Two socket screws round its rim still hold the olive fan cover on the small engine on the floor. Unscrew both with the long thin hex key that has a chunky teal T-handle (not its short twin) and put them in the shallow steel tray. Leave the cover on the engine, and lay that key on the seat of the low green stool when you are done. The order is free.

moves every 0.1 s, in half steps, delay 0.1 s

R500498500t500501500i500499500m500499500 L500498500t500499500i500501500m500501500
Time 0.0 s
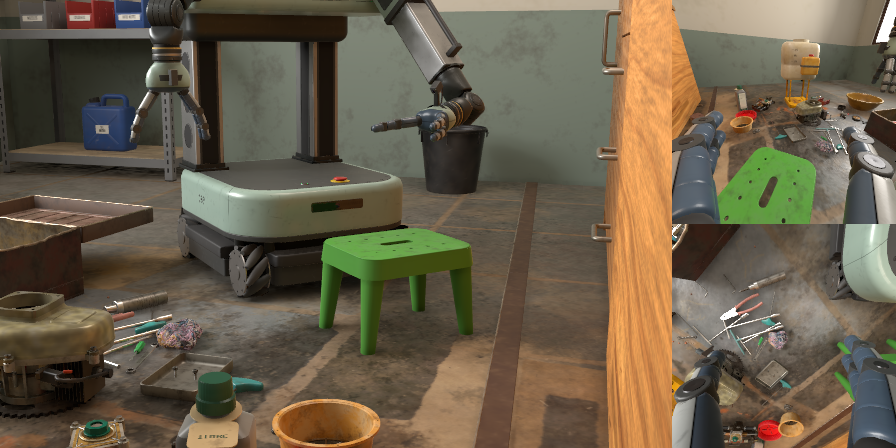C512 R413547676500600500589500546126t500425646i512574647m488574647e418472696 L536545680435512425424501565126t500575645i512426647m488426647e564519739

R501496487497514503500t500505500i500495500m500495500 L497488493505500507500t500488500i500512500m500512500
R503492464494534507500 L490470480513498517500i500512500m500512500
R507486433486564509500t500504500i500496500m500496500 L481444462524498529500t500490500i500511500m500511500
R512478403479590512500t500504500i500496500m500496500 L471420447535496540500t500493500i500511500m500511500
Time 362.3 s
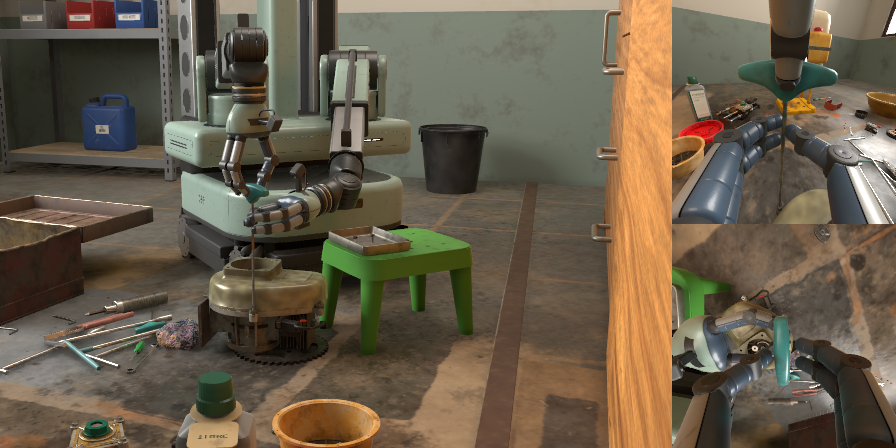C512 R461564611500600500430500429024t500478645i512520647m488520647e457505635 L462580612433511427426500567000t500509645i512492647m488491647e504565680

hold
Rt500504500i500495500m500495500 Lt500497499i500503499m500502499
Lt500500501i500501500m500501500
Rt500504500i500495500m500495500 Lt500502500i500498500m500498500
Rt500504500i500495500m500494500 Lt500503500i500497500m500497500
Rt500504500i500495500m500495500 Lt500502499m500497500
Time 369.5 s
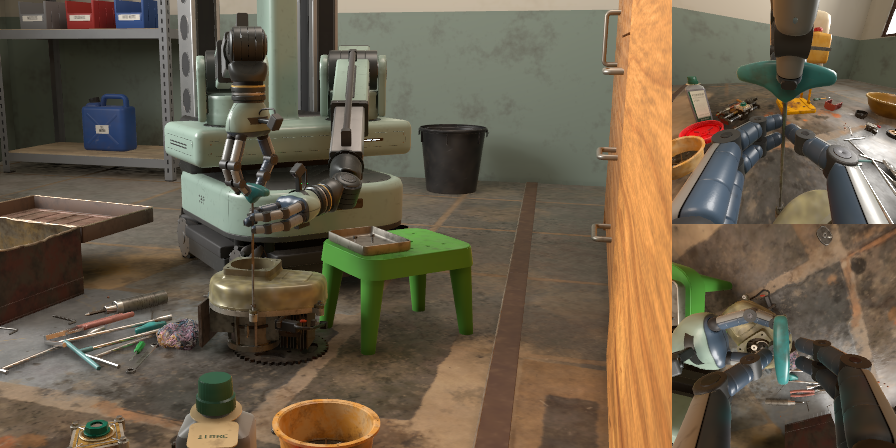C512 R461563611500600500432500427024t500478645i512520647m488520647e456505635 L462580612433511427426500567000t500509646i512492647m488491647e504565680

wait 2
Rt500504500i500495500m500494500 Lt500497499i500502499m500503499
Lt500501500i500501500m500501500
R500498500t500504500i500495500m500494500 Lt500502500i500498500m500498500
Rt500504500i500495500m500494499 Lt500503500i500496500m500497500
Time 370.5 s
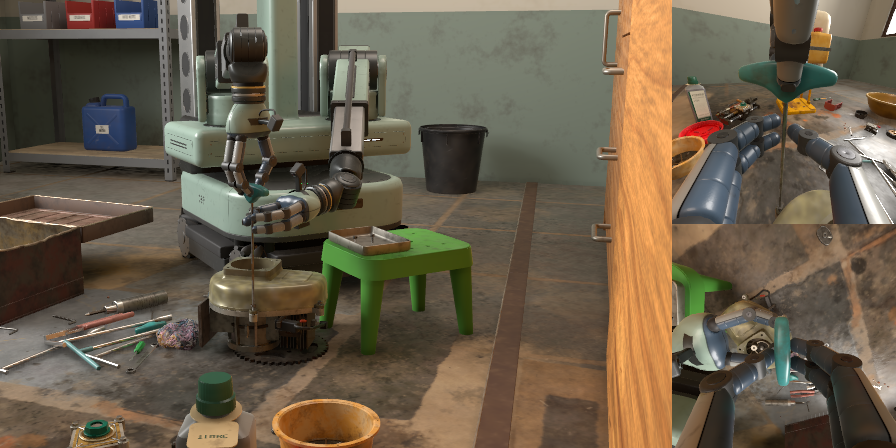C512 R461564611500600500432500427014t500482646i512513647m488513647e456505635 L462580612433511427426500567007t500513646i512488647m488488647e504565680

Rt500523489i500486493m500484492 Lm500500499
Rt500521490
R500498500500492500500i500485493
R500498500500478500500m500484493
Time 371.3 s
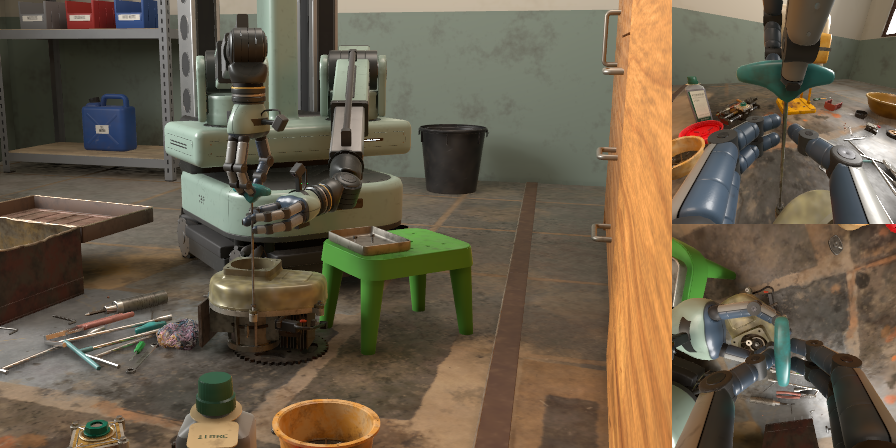C512 R461564610500600500452500412010t500484645i512512646m488512646e456505635 L462580612433511427426500567007t500513646i512489647m488488646e504565680

R499496498500358500500
R499498498500356500500
R502498499500354500500
R502498499500354500500
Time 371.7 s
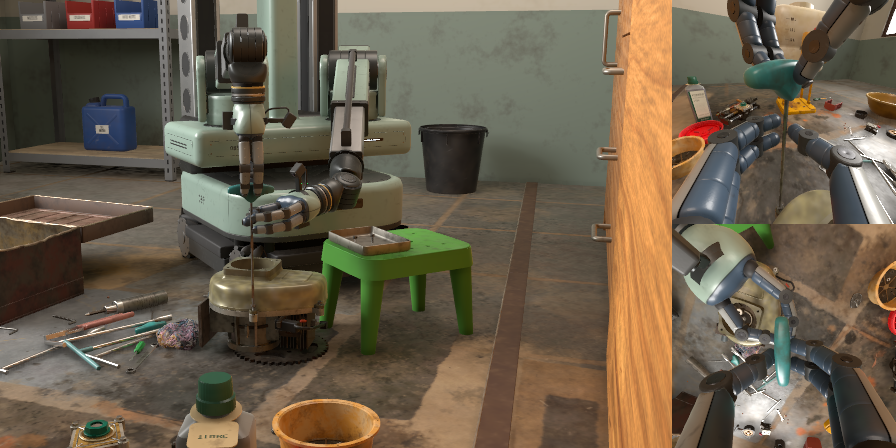C512 R460564610500600500527500404010t500484645i512512646m488512646e456505635 L462580612433511427426500567007t500513646i512489647m488488646e504565680

R504498500500354500500
R504498500500354500500
R504498500500354500500
R503498501500354500500
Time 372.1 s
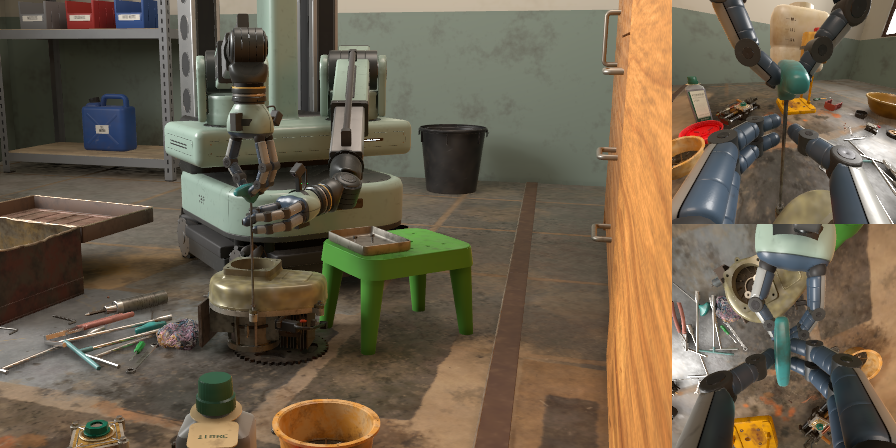C512 R461564610500600500589500455010t500484645i512512646m488512646e457505635 L462580612433511427426500567007t500513646i512489647m488488646e504565680

R503496501500356500500
R503496503500356500500
R503496503500372500500
R501498502500400500500
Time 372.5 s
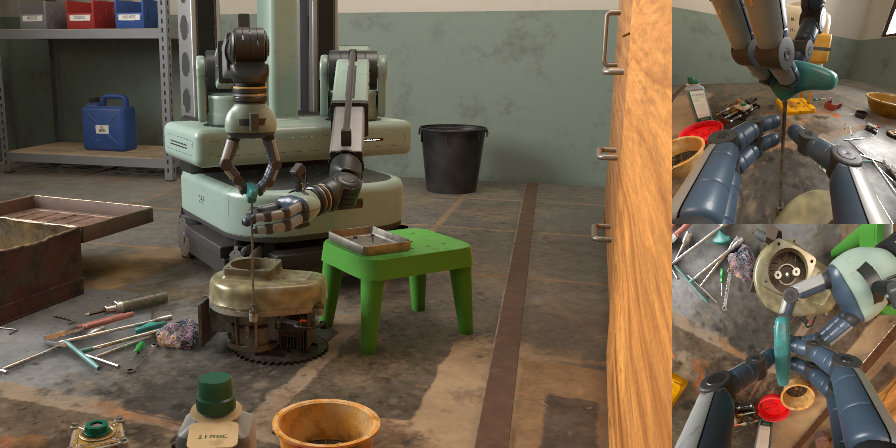C512 R461564610500600500590500544010t500484645i512512646m488512646e457505635 L462580612433511427426500567007t500513646i512489647m488488646e504565680

R501498502500434500500
hold
hold
hold
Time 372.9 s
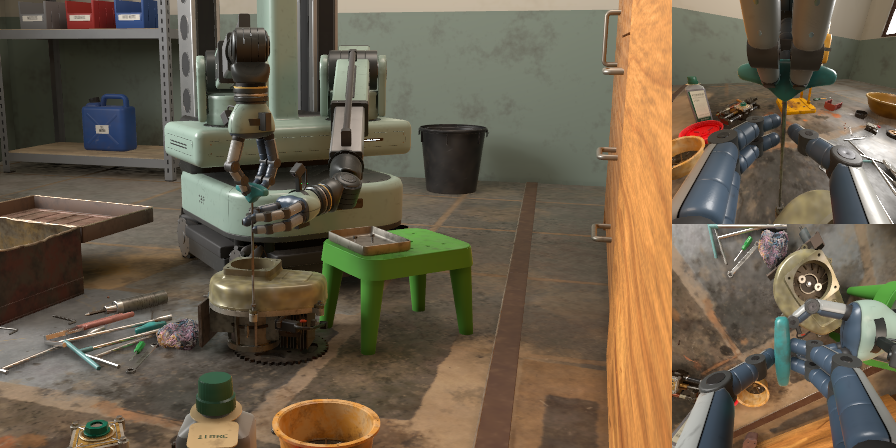C512 R462564610500600500568500573010t500484645i512512646m488512646e457505635 L462580612433511427426500567007t500513646i512489647m488488646e504565680

hold
hold
Lt500494499i500505500m500505500
hold
Lt500494500i500505500m500505500
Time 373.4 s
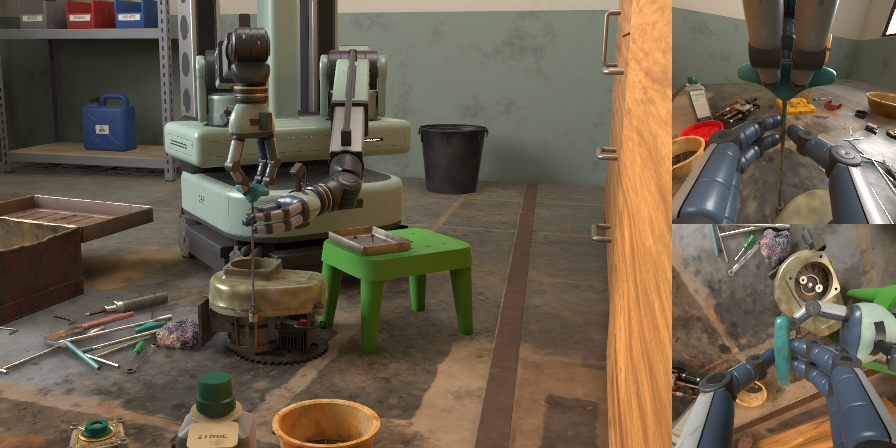C512 R462564611500600500568500574010t500484645i512512646m488512646e457505635 L462580612433511427426500567002t500509646i512491647m488490647e504565680

Lt500498499i500502499m500501499
Lt500495497i500504498m500503498
Lm500504498
Lt500494497i500506497m500505498
Lt500494498i500505498
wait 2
R500496500t500510496i500492497m500492497
R500494500498504501500t500501500i500499500m500499500
R500488500t500498500i500502500m500502500
R500480500500508500500t500496500i500504500m500504500
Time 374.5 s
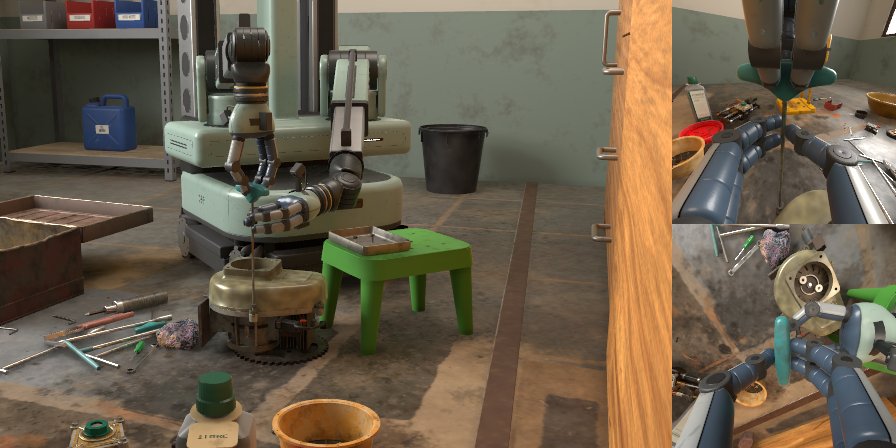C512 R462563611500600500568500573013t500483645i512513647m488513647e457505635 L462580612433511427426500567000t500509646i512491647m488491646e504565680

R500470500500520500500t500496499i500504499m500504499 L501500502
R500464500500538500500
R500468500500574500500t500500499i500503500m500503500
R500478500500606500500t500500501i500503500m500504500
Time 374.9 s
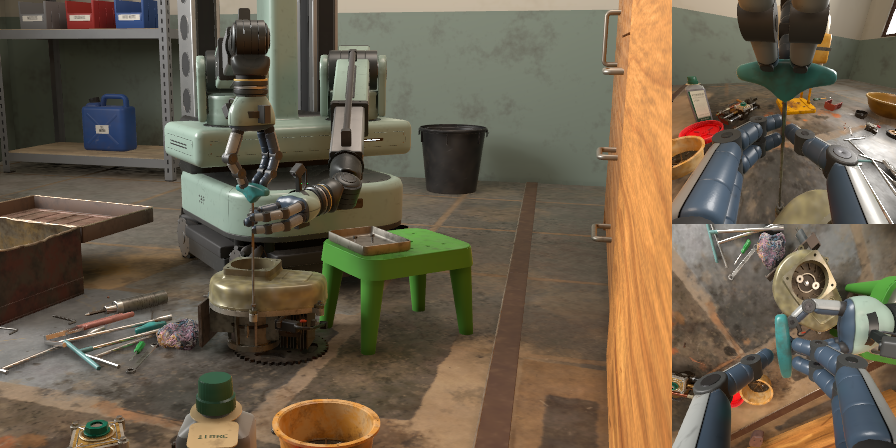C512 R462559610500600500578500563021t500479644i512517646m488517646e457501635 L462580612433511427426500567000t500509646i512492647m488491646e504565680

R498488501500630500500
R498494501500640500500t500499501
R498496501500642500500
R498498501500644500500
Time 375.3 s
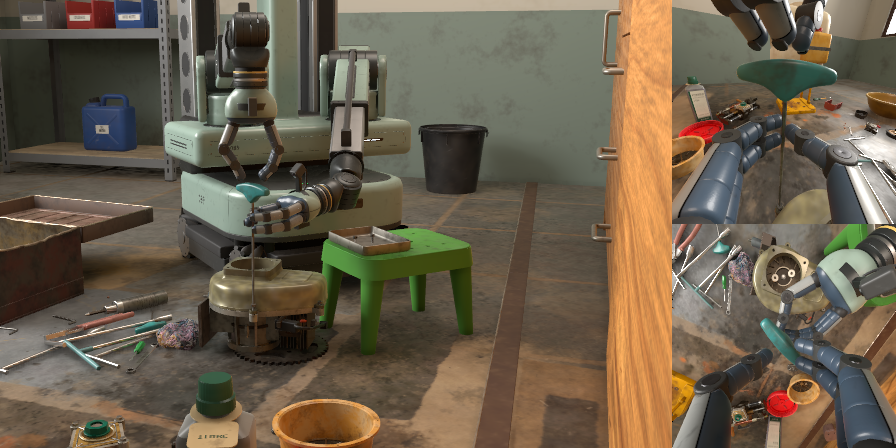C512 R461557610500600500600500497024t500479645i512520646m488520646e457499635 L462580612433511427426500567000t500509646i512492647m488491646e504565680

R498498501500644500500
R498498501500644500500
R498498501500644500500
R498498501500644500500
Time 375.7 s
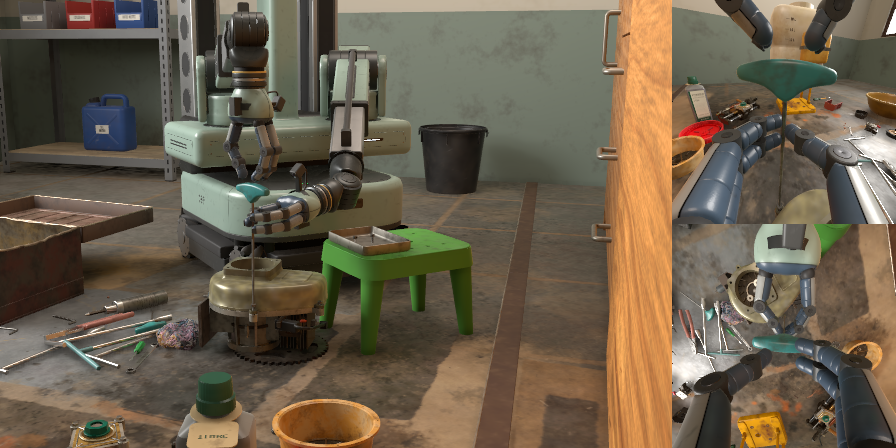C512 R461557611500600500566500425024t500479645i512520646m488520646e457499635 L462580612433511427426500567000t500509646i512492647m488491646e504565680

R500498500500644500500
R500498500500644500500
R500498500500644500500
R500502500500640500500
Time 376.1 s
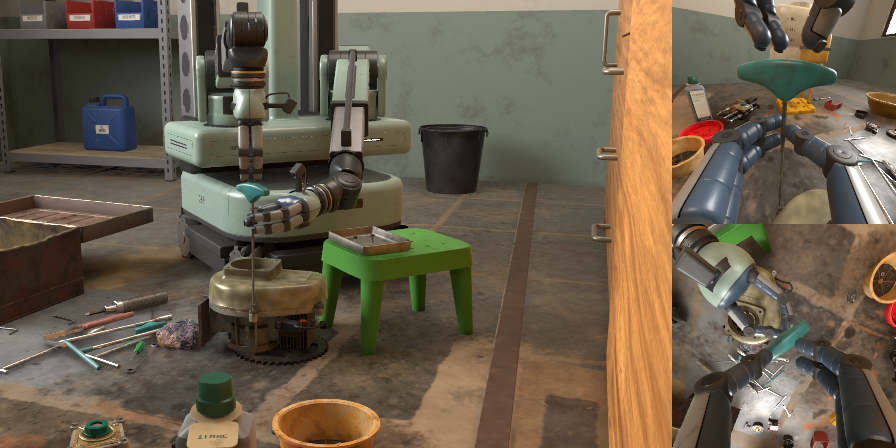C512 R461557610500600500491500400024t500479645i512520646m488520646e457499635 L462580612433511427426500567000t500509646i512492647m488491646e504565680

R500514500500612500500
R500526500500576500500
R500532500500542500500
R500532500500522500500
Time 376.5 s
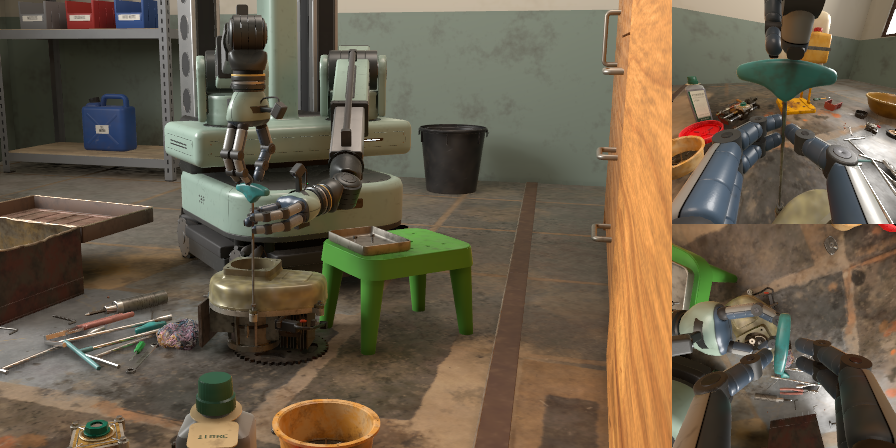C512 R461559610500600500439500421024t500479645i512520646m488520646e456501635 L462580612433511427426500567000t500509646i512492647m488491646e504565680

R500522500
hold
hold
hold
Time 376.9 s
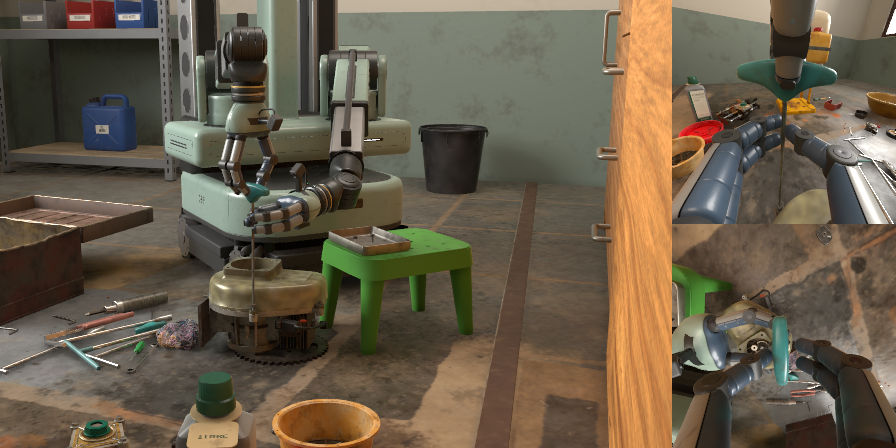C512 R461564610500600500431501427024t500479645i512520646m488520646e456505635 L462580612433511427426500567000t500509646i512492647m488491646e504565680

hold
Rt500505500i500496500m500496500 Lt500497499i500503499m500502499
Lt500501500i500501500m500501500
Rt500505500m500496500 Lt500502500i500498500m500498500
Rt500499500i500496500m500496500 Lt500503500i500497500m500497500
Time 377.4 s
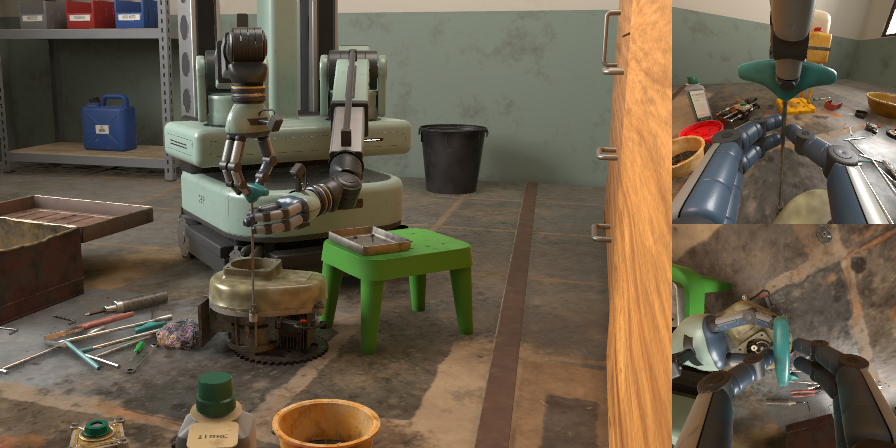C512 R461564610500600500432501427018t500482646i512517646m488517646e456505635 L462580612433511427426500567002t500510646i512491647m488490647e504565680

Ri500496500m500496500
Rm500496500 Lm500499500
Ri500496500m500496500
Ri500496500m500496500
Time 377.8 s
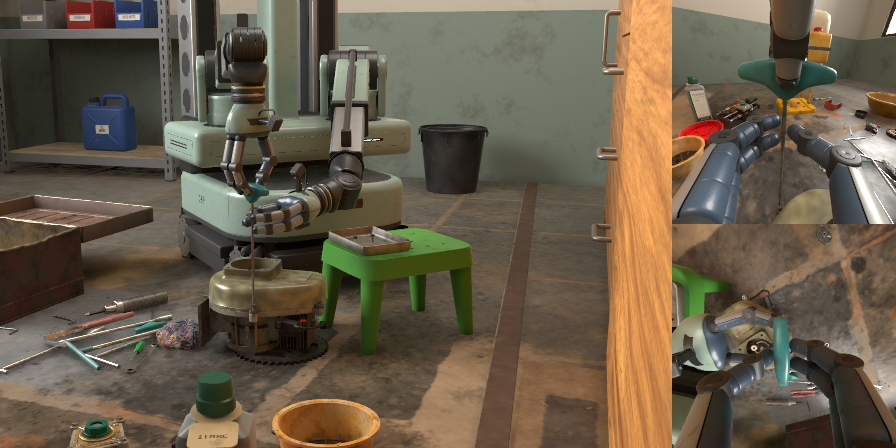C512 R461564610500600500432501427015t500480646i512513646m488513646e456505635 L462581612433511427426500567007t500512646i512488647m488488647e504565680

Ri500496500m500495500
Ri500501500m500495500
Rt500505498i500498499m500498499
Rt500514495i500492497m500493497
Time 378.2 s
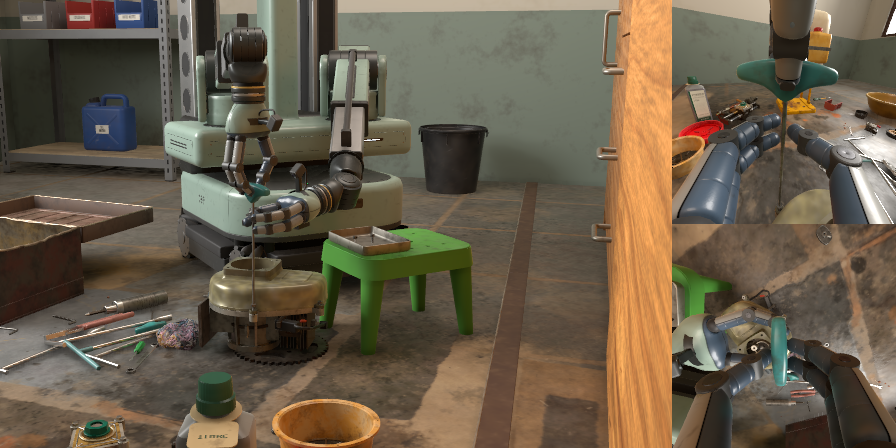C512 R461564610500600500432501427014t500479646i512512647m488510647e456505635 L462580612433511427426500567007t500512646i512488647m488488647e504565680

Rt500521491i500486494m500487493
Rt500521491i500484493m500485493
R501498502498492501500m500484492
R500498500498478501500 L500496500
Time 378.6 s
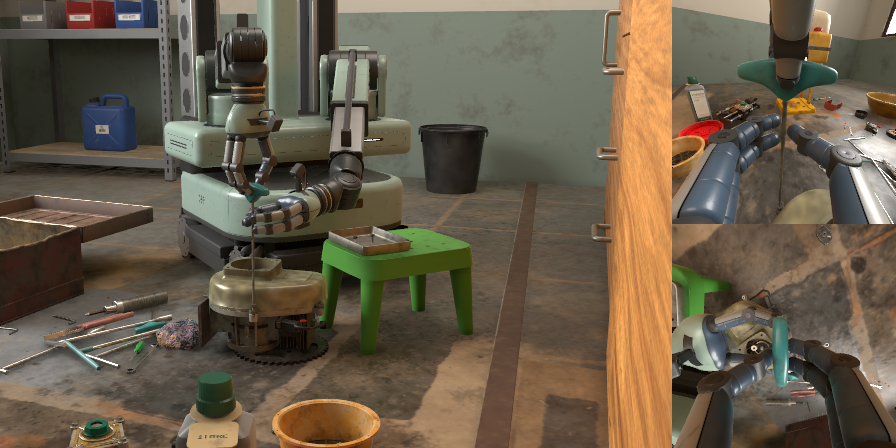C512 R461564610500600500432500427010t500482645i512511646m488510646e456505635 L462580612433511427426500567007t500512646i512488647m488488647e504565680

R500498500500448500500t500520491
R501498497500410500500
R501496497500380500500
R501496497500364500500
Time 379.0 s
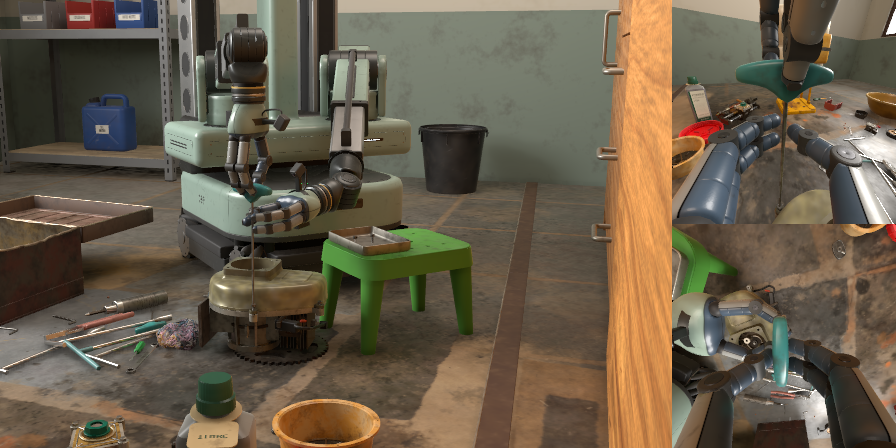C512 R461564610500600500459500409010t500482645i512511646m488510646e456505635 L462580612433511427426500567007t500512646i512488647m488488647e504565680

R501496497500358500500
R501498497500354500500
R502498499500354500500
R503498501500354500500
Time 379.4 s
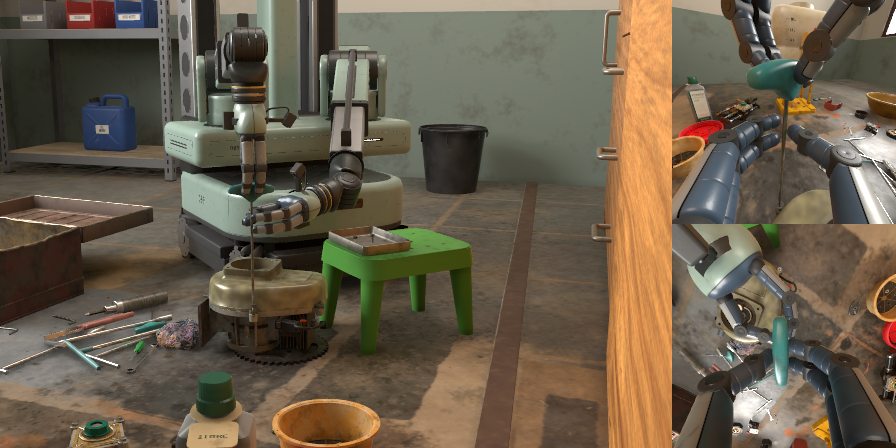C512 R461564610500600500546500411010t500482645i512511646m488510646e457505634 L462580612433511427426500567007t500512646i512488647m488488647e504565680

R503498501500354500500
R503498501500354500500
R503498503500354500500
R503498503500354500500
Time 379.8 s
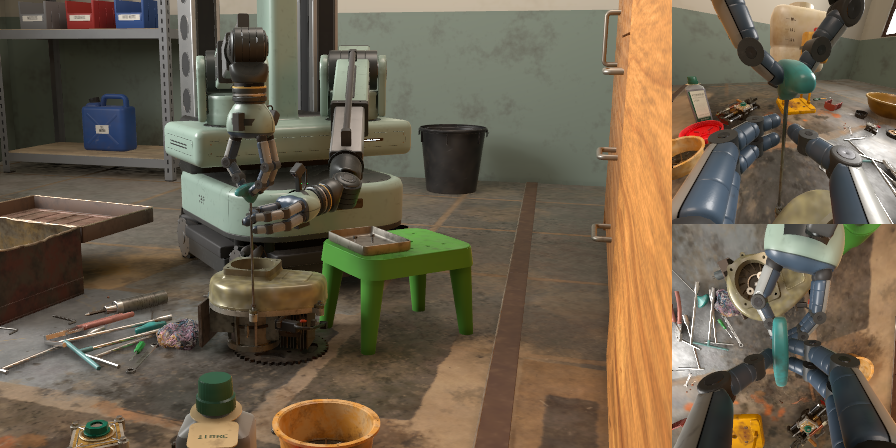C512 R461564610500600500593500464010t500482645i512511646m488510646e457505634 L462580612433511427426500567007t500512646i512488647m488488647e504565680

R503496503500354500500
R501496504500356500500
R501496504500372500500
R501498504500400500500
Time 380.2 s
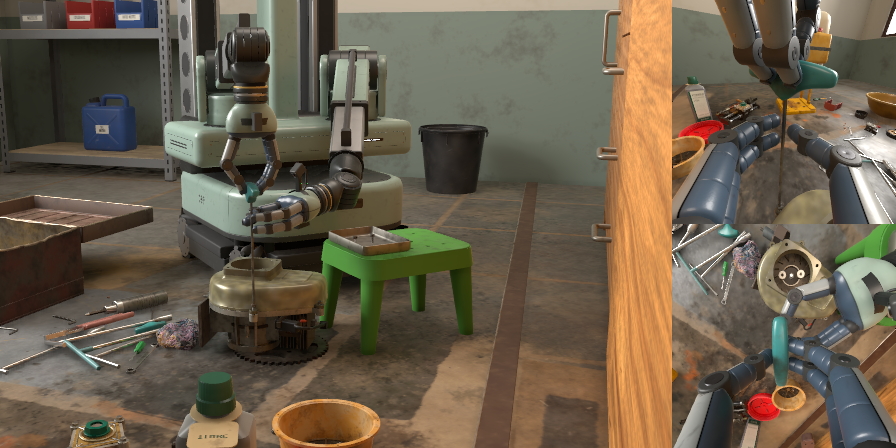C512 R462563611500600500586500551010t500482645i512511646m488510646e457505635 L462580612433511427426500567007t500512646i512488647m488488647e504565680

R501498502500436500500
R501498502500466500500
hold
hold
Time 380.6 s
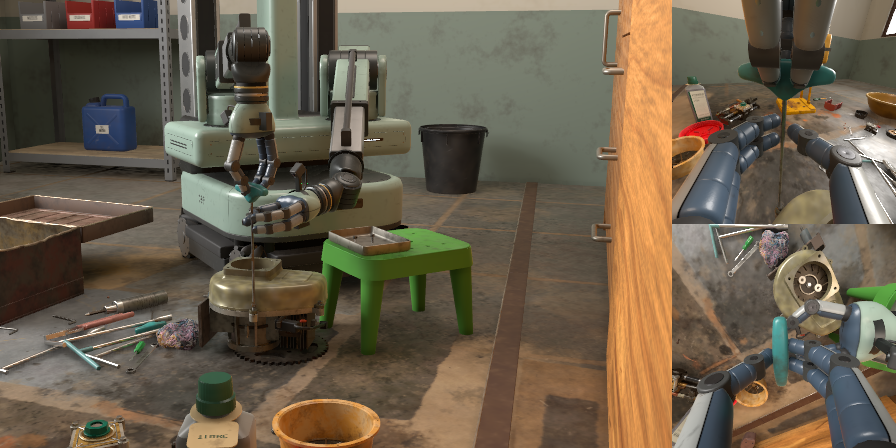C512 R462564611500600500568500573010t500483645i512511646m488510646e458505635 L462580612433511427426500567007t500512646i512488647m488488647e504565680

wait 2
Lt500494499i500506499m500505500
hold
Lt500494500i500506500m500505500
Lt500498499i500502499m500502499
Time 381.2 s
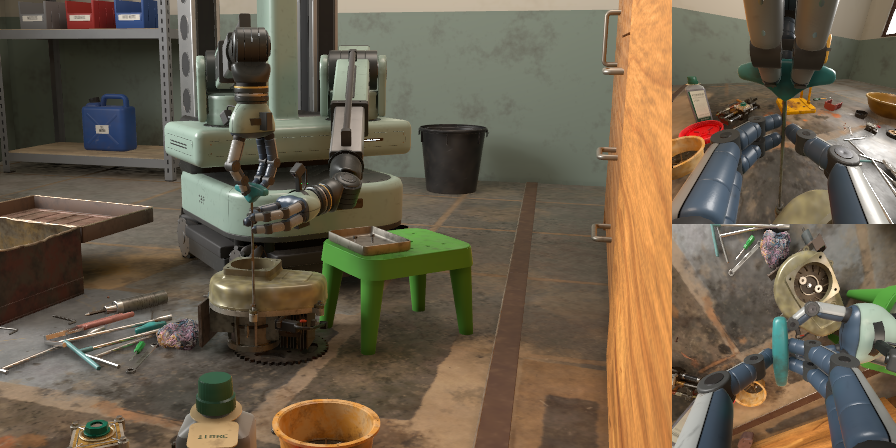C512 R462564611500600500568500574010t500482645i512511646m488510646e458505635 L462580612433511427426500567002t500509646i512491647m488490647e504565680

Lt500495497i500504498m500504498
Li500505497
Lt500493497i500506497m500505498
Li500506498
hold
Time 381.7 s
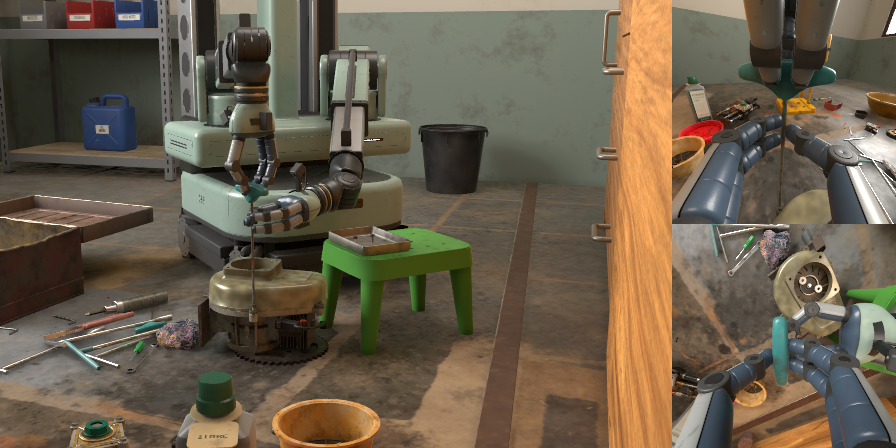C512 R462564611500600501568500574010t500483645i512511646m488510646e458505635 L462580612433511427426500567000t500509645i512491647m488491647e504565680

hold
R500496500500502500500t500510497i500492497m500492497
R500494500500504500500t500501500i500499500m500499500
R500488500500506500500t500498500i500502500m500502500
R500480500500508500500t500496500i500504500m500504500
R500470500498520501500t500495499i500508499m500509499
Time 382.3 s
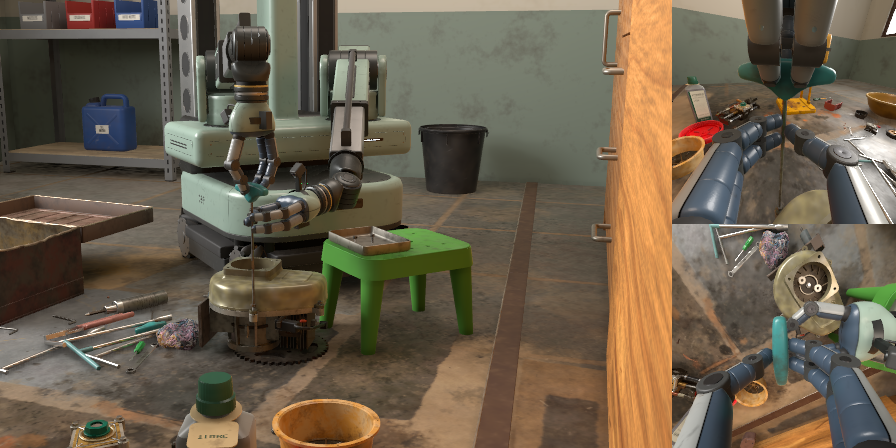C512 R462563611500600501569500572015t500480646i512512647m488512647e458504635 L462580612433511427426500567000t500509645i512491647m488491647e504565680

R500464500498538501500t500495500i500508500m500509500
R500468500500572500500t500500501m500506500
R498478501500606500500t500502500
R497488499500628500500i500501500
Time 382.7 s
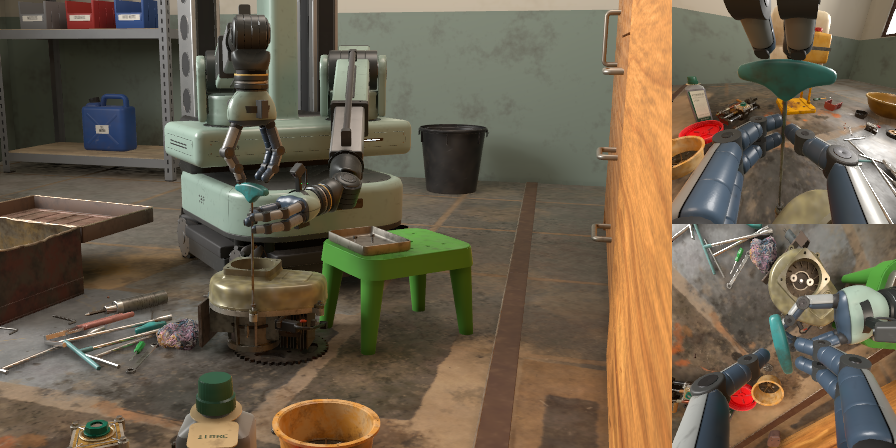C512 R462558611500600500586500552026t500477646i512520646m488520647e458500635 L462580612433511427426500567000t500509645i512491647m488491647e504565680

R498494501500640500500t500501500
R498496501500642500500
R498496501500644500500
R497498499500644500500
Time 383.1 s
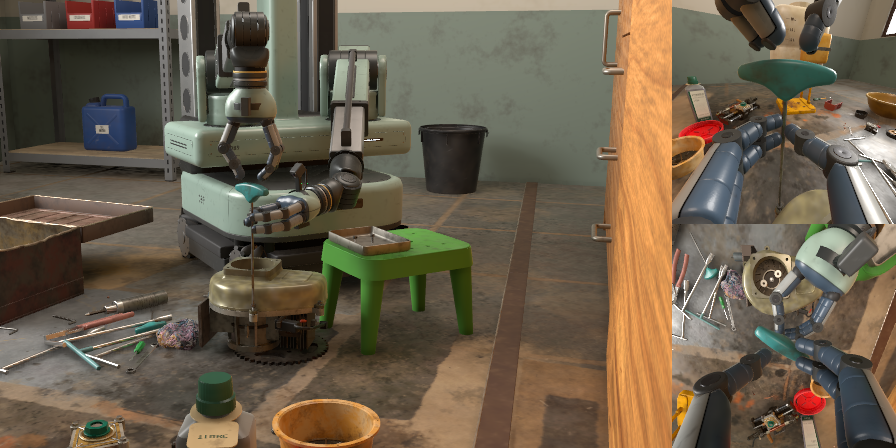C512 R461557611500600500594500467025t500478646i512521646m488520647e457499635 L462580612433511427426500567000t500509645i512491647m488491647e504565680

R499498498500644500500
R499498498500644500500
R500498500500644500500
R498498501500644500500
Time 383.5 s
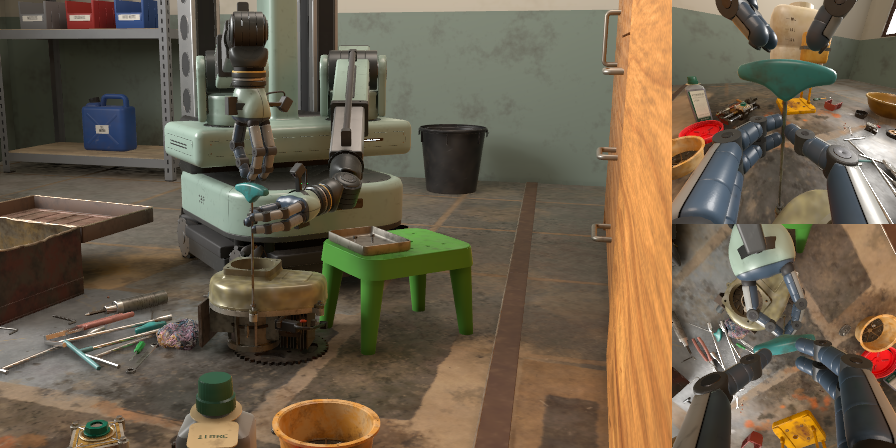C512 R461557610500600500550500413025t500478646i512521646m488520647e457499635 L462580612433511427426500567000t500509645i512491647m488491647e504565680

R498498501498644501500
R500500500498644501500
R500502500500640500500
R500514500500612500500
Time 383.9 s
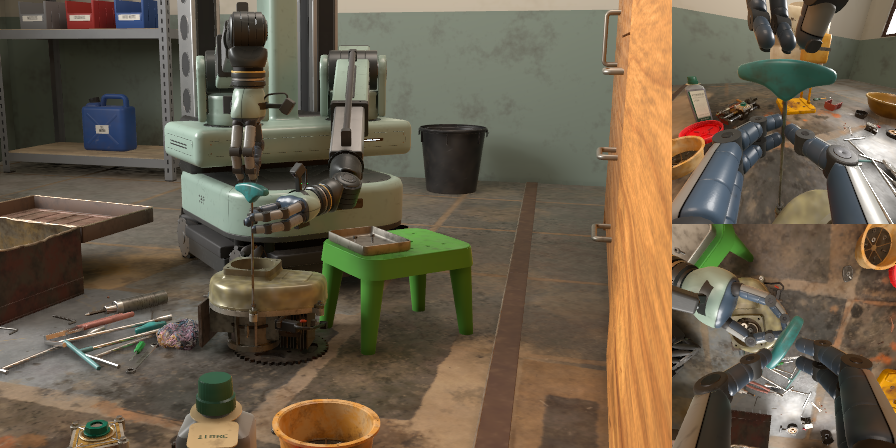C512 R461557610500600500471500404025t500478646i512521646m488520647e457499635 L462580612433511427426500567000t500509645i512491647m488491647e504565680

R500524500500578500500
R501532502500544500500
R501532502500522500500
R501522502
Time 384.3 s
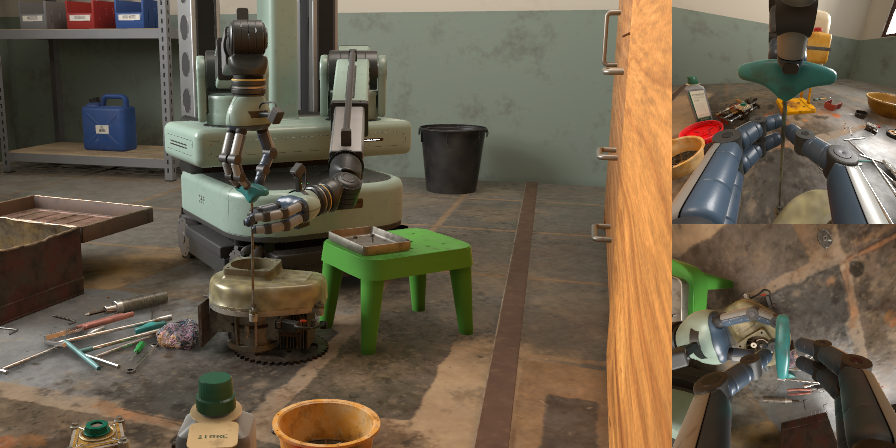C512 R461561610500600500433500426025t500478646i512521646m488520647e457502635 L462580612433511427426500567000t500509645i512491647m488491647e504565680

R500510500
hold
hold
hold
Rt500505500i500496500m500495500 Lt500496498i500505498m500504498
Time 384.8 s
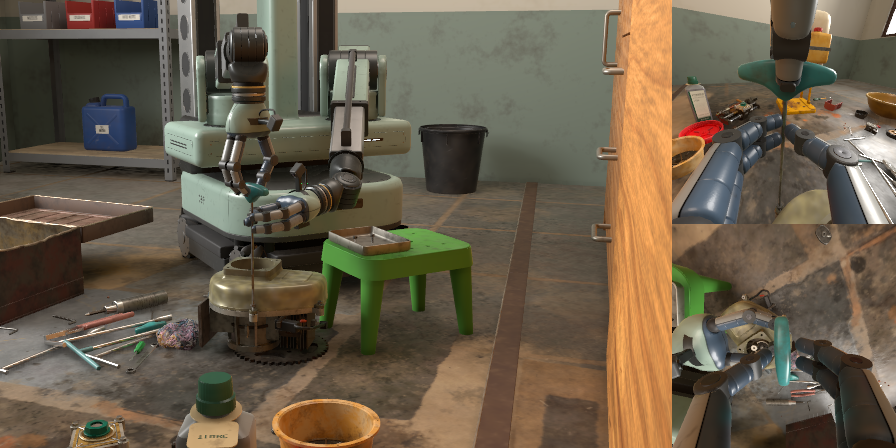C512 R461563610500600500431500427025t500478646i512521646m488520647e457505635 L462580612433511427426500567000t500509645i512491647m488491647e504565680

Lt500499499i500502499m500501499
Rt500505500i500496500m500495500 Lt500501500i500499500m500499500
Rt500505500i500496500m500495500 Lt500503500i500496500m500496500
Rt500506500i500496500m500495500 Lm500497500
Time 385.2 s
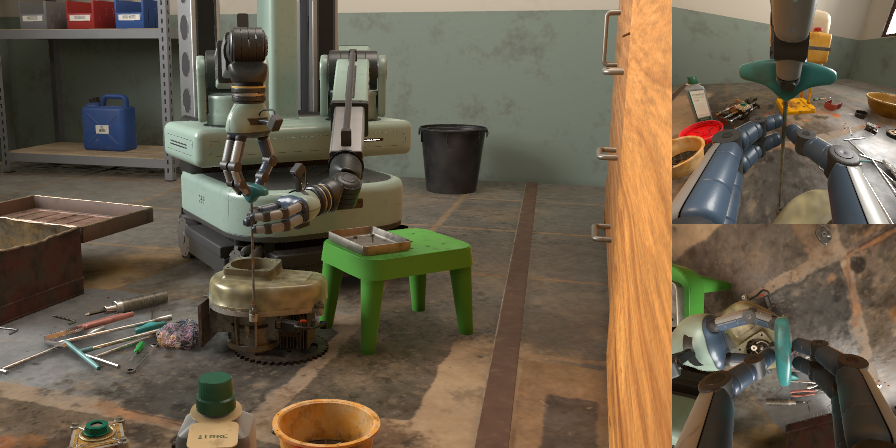C512 R461564610500600500431500427016t500483646i512517646m488515647e457505635 L462580612433511427426500567003t500510646i512490647m488490647e504565680

Rt500501500i500496500m500499500 Li500498500
Rt500505498i500497499m500496498 Lm500500501
Rt500513494i500491497m500490496 Lm500501500
Rt500521490i500486494m500484493 Lm500501500
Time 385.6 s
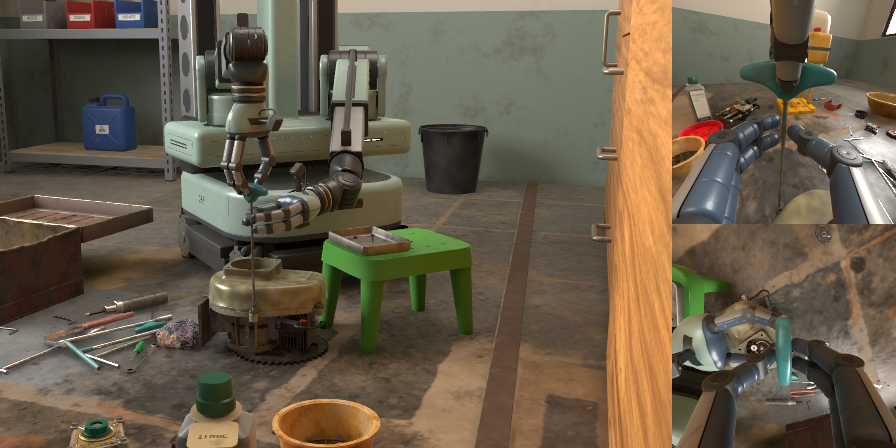C512 R461563610500600500431500427013t500485646i512515647m488514647e457505635 L462580612433511427426500567007t500512646i512488647m488488647e504565680

Rt500522489i500485493m500483493
R500498500500498500500i500484493
R500498500500484500500m500483493
R500498500500466500500
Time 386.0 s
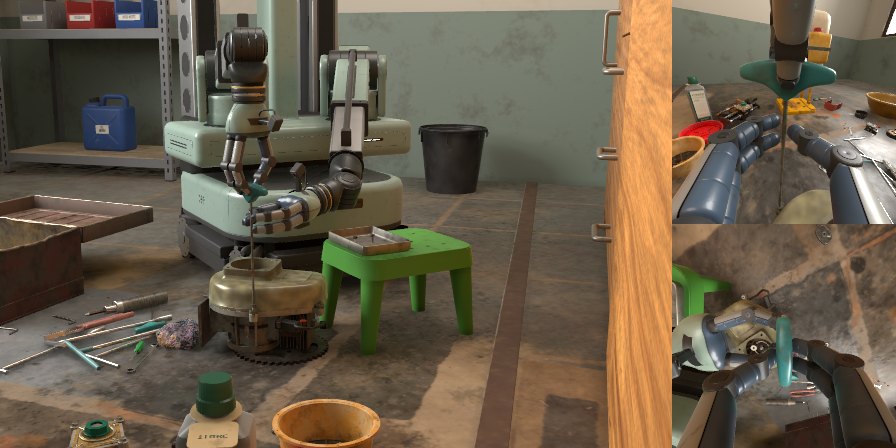C512 R461564610500600500433500426010t500486645i512514646m488514646e457505635 L462580612433511427426500567007t500512646i512488647m488488647e504565680

R500498500500428500500
R500496500500394500500
R500496500500370500500
R500496500500360500500
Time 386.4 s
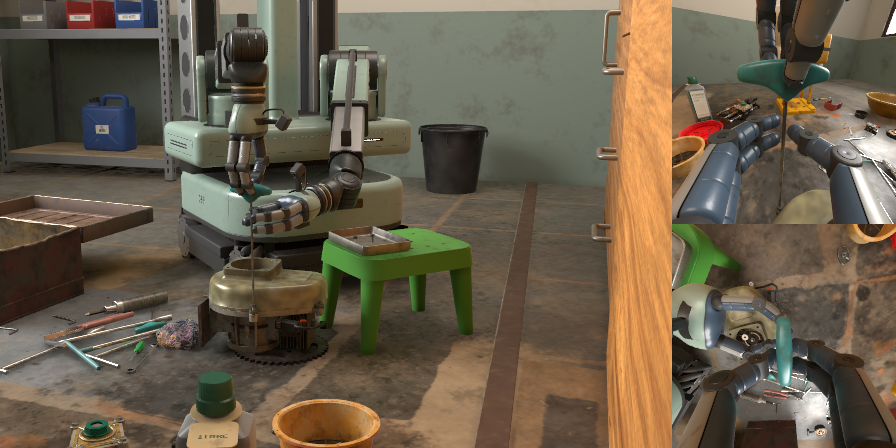C512 R461564610500600500477500403010t500486645i512514646m488514646e457505635 L462580612433511427426500567007t500512646i512488647m488488647e504565680

R500498500500356500500
R500498500500354500500
R500498500500354500500
R502498499500354500500
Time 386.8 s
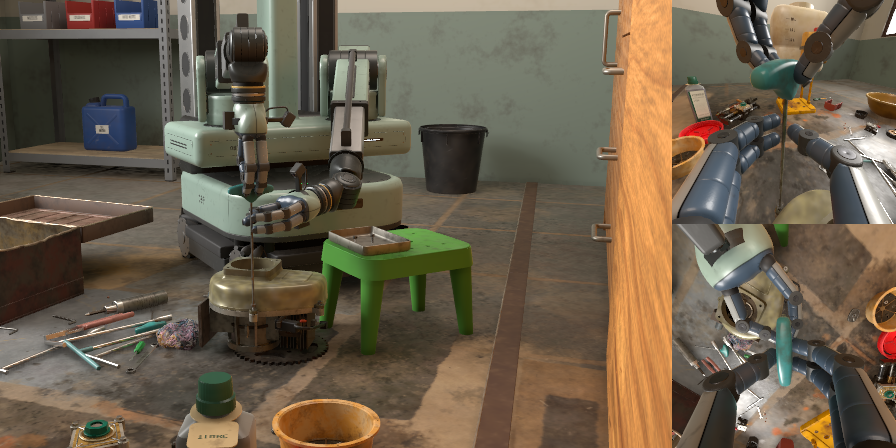C512 R460564610500600500547500412010t500486645i512514646m488514646e457505635 L462580612433511427426500567007t500512646i512488647m488488647e504565680

R502498499500354500500
R502498499500354500500
R502498499500356500500
R502498499500356500500
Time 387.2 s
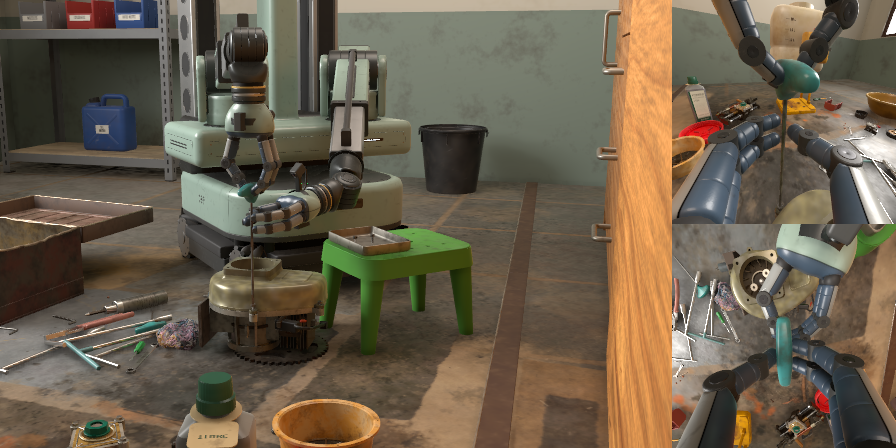C512 R461564610500600500599500484010t500486645i512514646m488514646e457505635 L462580612433511427426500567007t500512646i512488647m488488647e504565680

R503496501500356500500
R503496501500360500500
R503496501500384500500
R503498501500416500500
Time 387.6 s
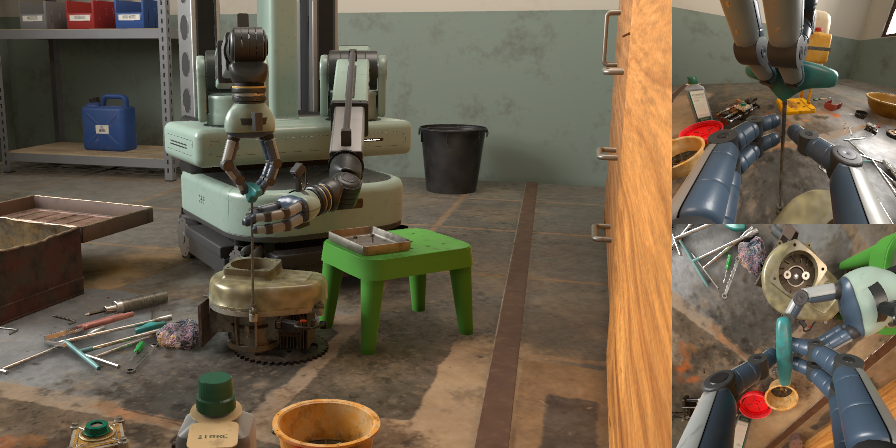C512 R461563610500600500586500551010t500486645i512514646m488514646e457505635 L462580612433511427426500567007t500512646i512488647m488488647e504565680

R501498502500452500500
hold
R500498500
hold
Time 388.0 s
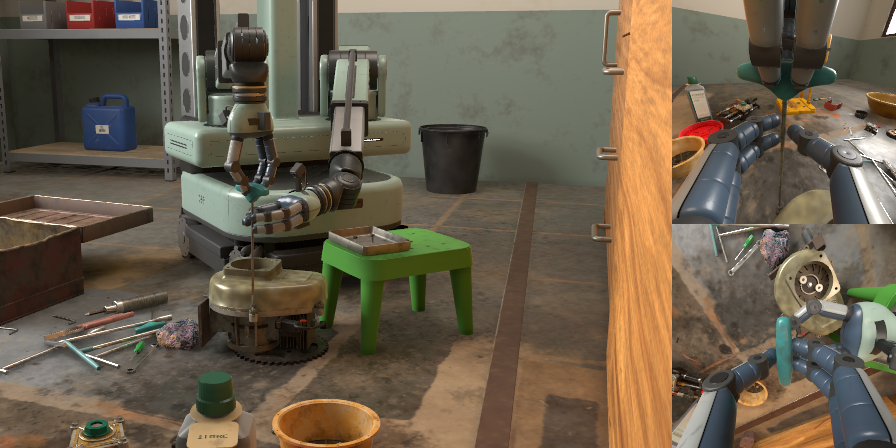C512 R461564610500600500568499573010t500486645i512514646m488514646e457505635 L462580612433511427426500567007t500512646i512488647m488488647e504565680

hold
hold
hold
R500496500 Lt500508500i500493500m500492500
R500494500 Lt500510500i500491500m500491500
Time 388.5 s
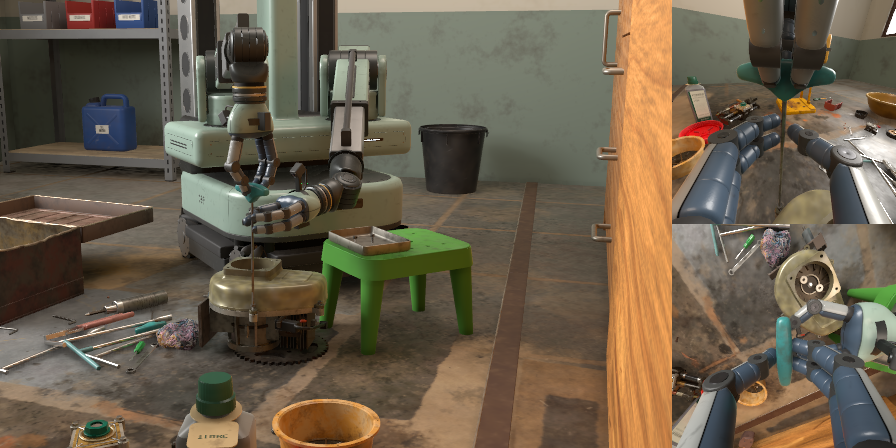C512 R461564610500600500568499574010t500486645i512514646m488514646e457505635 L462580612433511427426500567010t500514646i512487647m488487647e504565680

R500490500
R501488502
R501488502
R501488502
